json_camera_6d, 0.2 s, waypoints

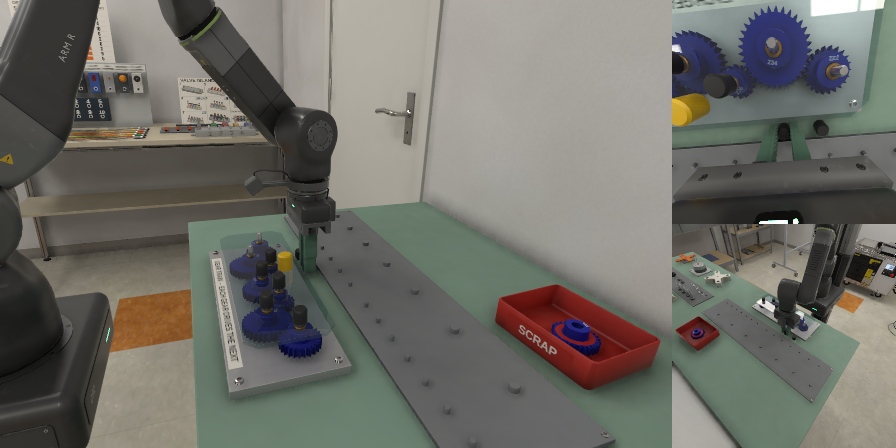R -50 67 717, -2 94 35, -33 -34 88, 17. Base. Camera 323, 3 -93 -35
{"arm": {"position": [-0.050, 0.067, 0.717], "rotation": [-0.944, 0.097, -0.317, -0.330, -0.341, 0.880], "gripper": 0.017}, "base": [0.000, 0.000, 0.000]}

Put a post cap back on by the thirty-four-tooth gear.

{"arm": {"position": [-0.050, 0.055, 0.712], "rotation": [-0.944, 0.098, -0.316, -0.330, -0.341, 0.880], "gripper": 0.000}, "base": [0.000, 0.000, 0.000]}
